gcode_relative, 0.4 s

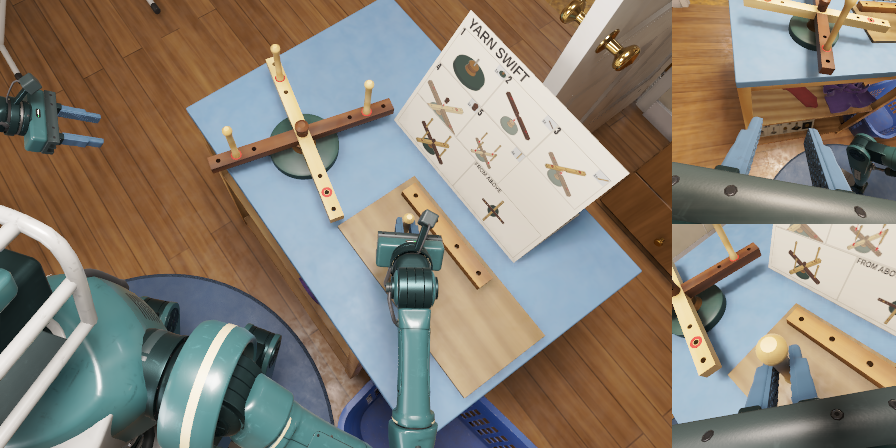R 421 -422 143, 72 14 -68, 19 -98 0, 13. L 447 218 157, 37 -65 -67, -87 -49 -1, 45. Base. Camera 68 -382 1074, 32 9 -94, 27 -96 0

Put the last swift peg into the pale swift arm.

T1 G91 G1 X5.8 Y85.0 Z9.0 A0.0 B0.2 C15.4 S0.0
